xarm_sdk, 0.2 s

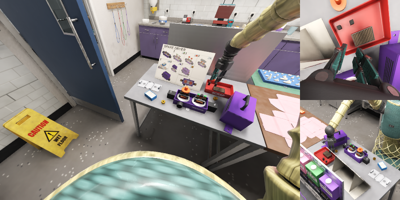R 848 -359 924, -2 0 -100, -81 -58 1, 28. Base. Camera 129 14 1363, 68 13 -73, 18 -98 0
arm.set_servo_cartesian([848.0, -359.1, 924.1, 179.2, 0.7, -54.5])
arm.set_gripper_position(213)
base.move(0.0, 0.0, 0.0)

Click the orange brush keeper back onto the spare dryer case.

arm.set_servo_cartesian([898.0, -380.8, 909.7, 179.6, 0.5, -41.5])
